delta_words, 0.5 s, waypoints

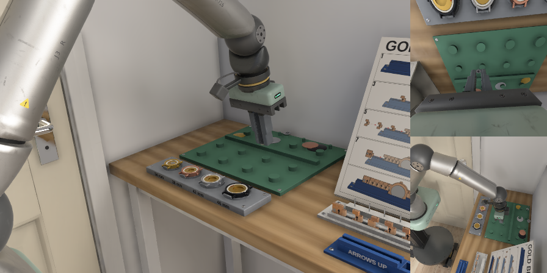R 93 341 868, 14 98 12, -67 0 74, 11. Camera 404, -3 35 94, 100 9 0

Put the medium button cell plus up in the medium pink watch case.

R left 116 down 5 near 23 tipaway 0 close 2
